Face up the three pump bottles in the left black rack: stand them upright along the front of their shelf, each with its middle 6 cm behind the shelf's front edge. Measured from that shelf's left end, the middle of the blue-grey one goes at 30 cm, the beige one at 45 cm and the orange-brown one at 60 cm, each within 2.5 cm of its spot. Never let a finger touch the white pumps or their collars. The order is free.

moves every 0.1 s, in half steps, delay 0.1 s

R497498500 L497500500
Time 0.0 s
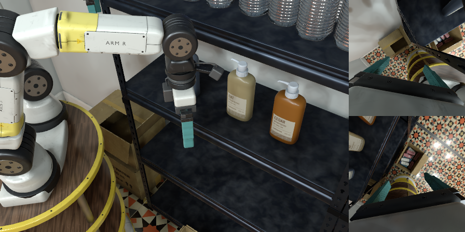C545 R492676409500600500511500401110e404600401 L413674552500600500511500401110e346594496

R502504503500500497500
R512514506501498494500
R528528514499494488500 L499498498
R543544525499490481500 L499498498
R554558537498488474500
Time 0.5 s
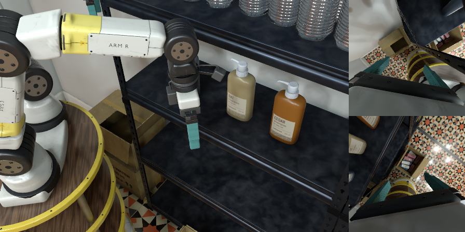C545 R498682413508600500515498401110e406600402 L413674552500600500511500401110e346594496

R560564545499484468500
R559562554501482467500
R555558559504482468500
R547554565504480468500
R538548569506480468500
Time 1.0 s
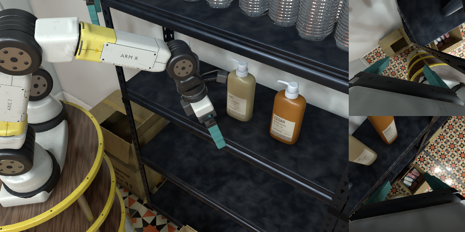C545 R514699428536593504530493405110e410602405 L413674552500600500511500401110e346594496

R530542575508480470500
R524538577508480470500
R513530579510478470500
R503524582513478471500
R493520582514478472500
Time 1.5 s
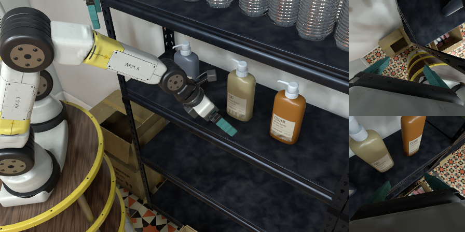C545 R520708447556581519544490411110e413603408 L413674552500600500511500401110e346594496

R485516585516478474500
R477510584517478475500
R468506582520478476500
R459500579521478477500
R450494578521478477500
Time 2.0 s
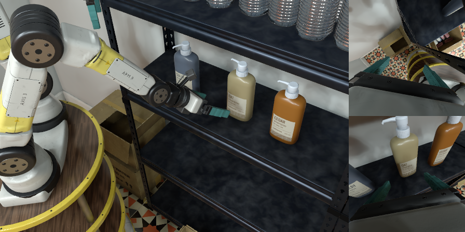C545 R514712470566561543560491420110e416604414 L413674552500600500511500401110e346594496

R444490576522478479500
R439486572526480481500
R432478567527480483500
R425474560527480483500
R423472551525482484500
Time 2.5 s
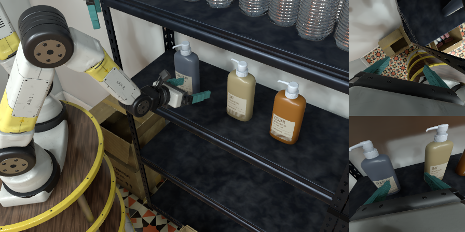C545 R498708490565537567573495432110e420607416 L413674552500600500511500401110e346594496

R429470542525484487500
R442474530520486490500
R460482517514490495500
R478488506508494497500
hold
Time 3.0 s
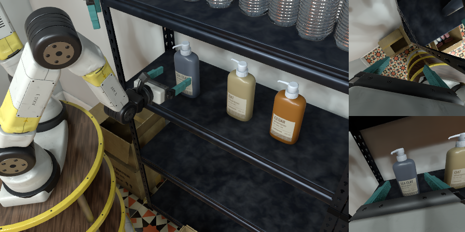C545 R483702499559518579580500440110e423609417 L413674552500600500511500401110e346594496

hold
R500500500
R504504505
R508508514500502500500
R518516529
R527522540500502500500
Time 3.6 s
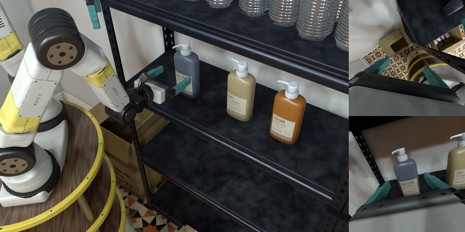C545 R484703501559518579580500440110e425610419 L413674552500600500511500401110e346594496

R534522550
R537518555500502500500
R537512550
R532508544
R524506532
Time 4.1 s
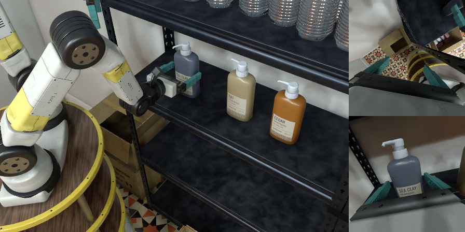C545 R494709514560518578579500439110e433617428 L413675552500600500511500401110e345594496

R514504519
hold
hold
R498498497500500500460
R499498498502500499460
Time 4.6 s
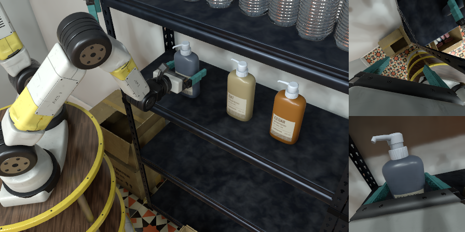C545 R497710519560518578579500439110e435620431 L413674552500600500511500401110e345594496

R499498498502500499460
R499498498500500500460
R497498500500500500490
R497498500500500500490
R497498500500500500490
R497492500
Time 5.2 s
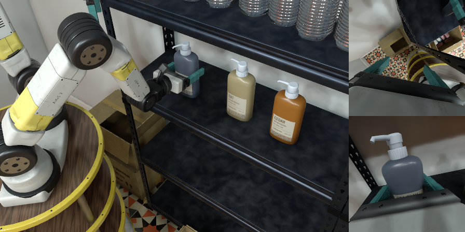C545 R498710519560517578579500439090e435620431 L413674552500600500511500401110e346594496

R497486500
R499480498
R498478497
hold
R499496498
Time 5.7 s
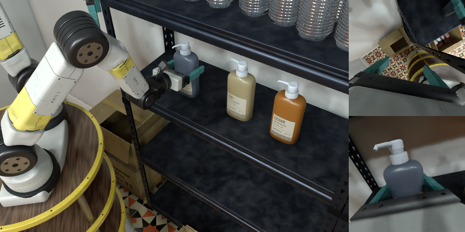C545 R497707520560517578579500439092e433618430 L413674552500600500511500401110e345594496

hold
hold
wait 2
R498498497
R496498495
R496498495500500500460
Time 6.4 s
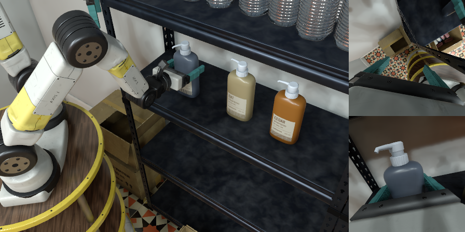C545 R497706520560517578579500439091e433618430 L413675552500600500511500401110e346594496

R498498497500500500490
R498498497500500500490
R498498497500500500490
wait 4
R498492497
R498486497
R498478497
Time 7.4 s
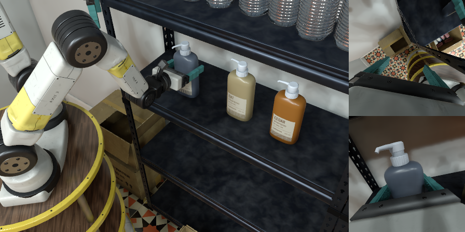C545 R497706519560518578579500439090e433618430 L413675552500600500511500401110e346594496

R497478500
R497484500
R499488498
hold
hold
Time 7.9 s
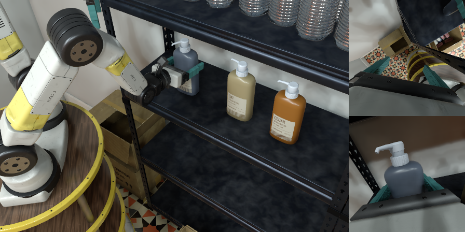C545 R497703519560518578579500439090e431616428 L413675552500600500511500401110e345594496

R498496487
R497496472500502500500e496496495
R499496451500504500500
R500496436500506500500
R501498427502506499500
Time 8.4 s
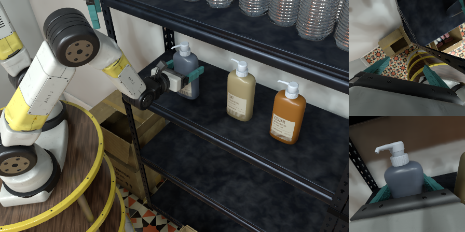C545 R497703512562518577578500437090e430614426 L413675552500600500511500401110e345594496

R500498436502504499500
R500502456
R500508476500502500500
R499512488
R498512497
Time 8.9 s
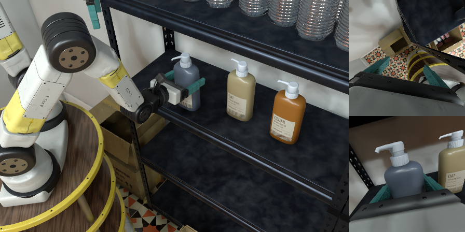C545 R498705499564517575576500435090e430613420 L413674552500600500511500401110e346594496

hold
hold
hold
R498502497500500500520
hold
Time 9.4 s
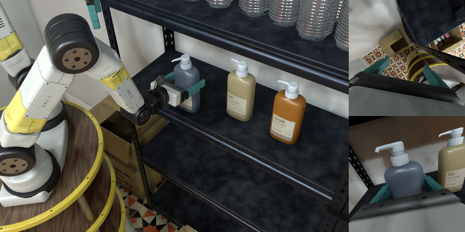C545 R498706500564517575576500435090e431615420 L413674552500600500511500401110e345594496

hold
hold
hold
R497500500
R494498495
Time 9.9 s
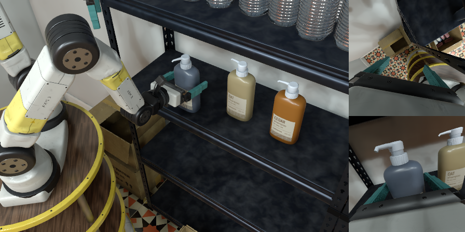C545 R498707499564517575576500435110e431615420 L413674552500600500511500401110e346594496

R485496486
R472492468
R459486451
R453484433
R458482419
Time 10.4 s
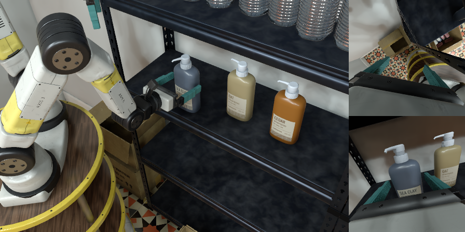C545 R491705491564517575576500435110e428612417 L413674552500600500511500401110e346594496

R491486420
R541492431500498500500
R577500439500496500500
R586502445500496500500
R588502448
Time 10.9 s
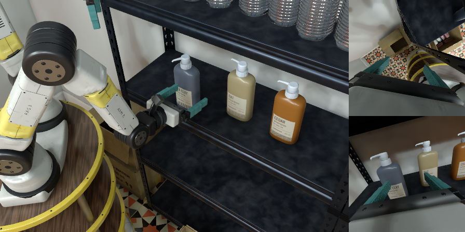C545 R499703472563517576577500436110e425610405 L413674552500600500511500401110e346594496

R589502452500498500500
R588504468500498500500e538532495
R582506490
R563506511
R537504517500500500500
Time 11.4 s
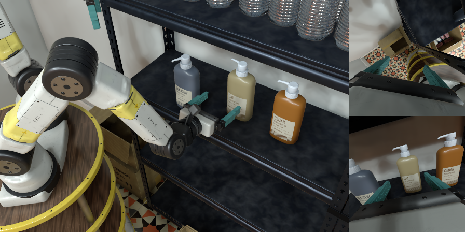C545 R523705464561518577578500438110e434617401 L413674552500600500511500401110e346594496

R516500515
R503498508
hold
hold
hold
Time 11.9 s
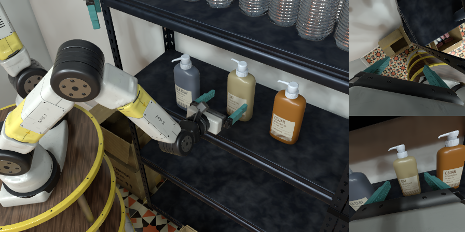C545 R526705467561518577578500438110e437620402 L413674552500600500511500401110e345594496

R507500510
R516504523
R529508540500502500500
R542510554
R546512560500502500500
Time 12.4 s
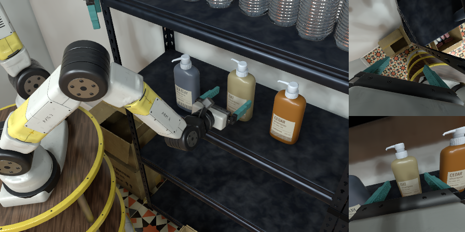C545 R532707473561518577578500438110e440622405 L413674552500600500511500401110e346594496

R545512559
R533508545
R519504526
R507500510
R501498502
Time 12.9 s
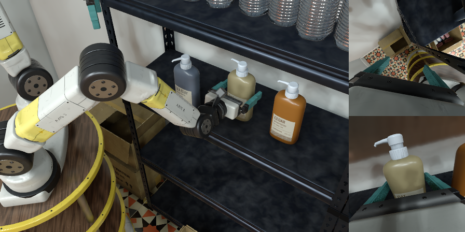C545 R541709485562518577578500437110e446630412 L413674552500600500511500401110e345594496

hold
R499498498500500500460
R499500498500500500460
R499500498500500500460
R496498498500500500460
R496498498499500498460
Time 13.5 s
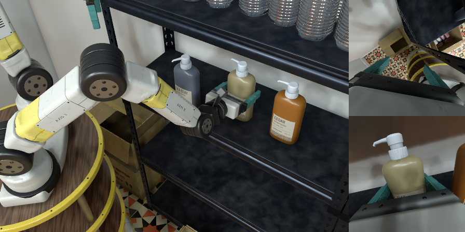C545 R542710485562518576578500437091e447630413 L413674552500600500511500401110e345594496

R497498500500500497490
R497496500502500499490
R497492500500500500490
R497486500
R497478500
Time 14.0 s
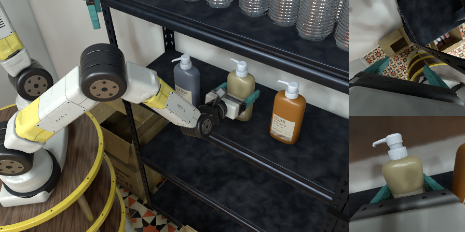C545 R542710485562518576578500437090e446630413 L413674552500600500511500401110e345594496

R499476498
hold
R499488498
R497492500
hold
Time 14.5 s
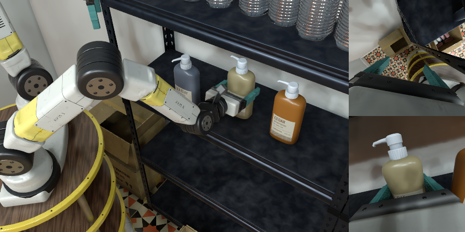C545 R542707485562518576578500437090e445628412 L413674552500600500511500401110e345594496

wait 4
R497494500
hold
hold
hold
R490496493
R478496484
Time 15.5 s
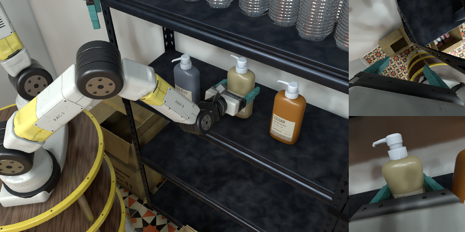C545 R541706486562518576578500437090e445628412 L413674552500600500511500401110e345594496

R461496474500502500500
R449498468500504500500
R448498466
R452498468500502500500
R467504479
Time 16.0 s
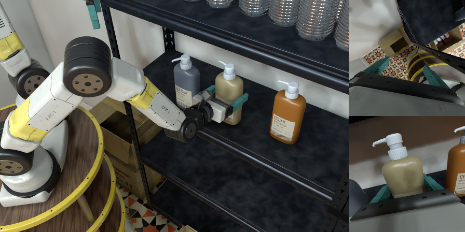C545 R530707478564518575576500435090e440623409 L413674552500600500511500401110e345594496

R483510487
R494512495
R496510498
R497504500
hold
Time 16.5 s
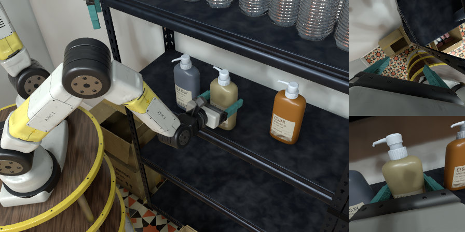C545 R527710476564518575576500435090e440623408 L413674552500600500511500401110e345594496

hold
R497500500499500498520
hold
hold
R499502498500500500500
hold
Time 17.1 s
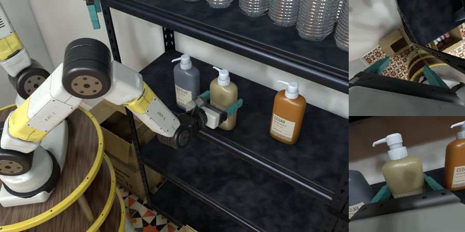C545 R527710476564517575576500435090e440623408 L413674552500600500511500401110e345594496

hold
R494496495
R485494486e493492500
R471490467
R454488447
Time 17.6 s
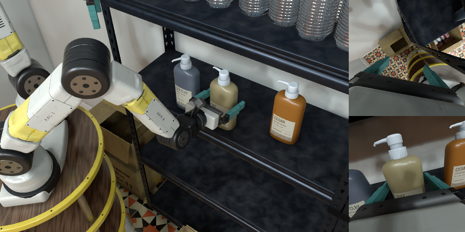C545 R526710474564517575576500435110e439622407 L413674552500600500511500401110e346594496

R449484426
R455480414
R490482415
R543490427500498500500
R581494441500496500500
